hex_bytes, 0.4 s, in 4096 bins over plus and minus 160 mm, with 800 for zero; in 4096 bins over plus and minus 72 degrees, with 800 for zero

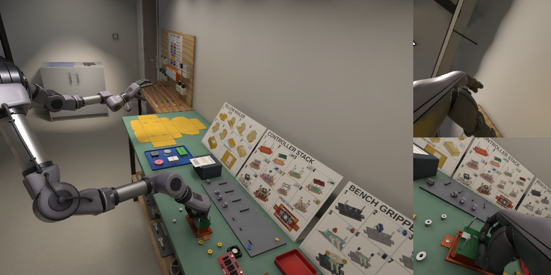R 20 684 700, 5 100 6, 96 -6 26, 0, tips 15 36 108, 22 55 110, 5 44 64, -12 43 56, -28 40 51. L -342 438 1495, 62 23 75, -35 94 0, 96, tips 15 12 123, 26 -105 124, 5 -106 125, -16 -106 122, -40 -102 103. Base. Camera 727, 3 44 90, 100 -7 0

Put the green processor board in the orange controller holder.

7F67ED92F800800800FFF800800800800800800800800800800800800800800800800800800800800800000800800800800800800800800800800800800800800800800800800
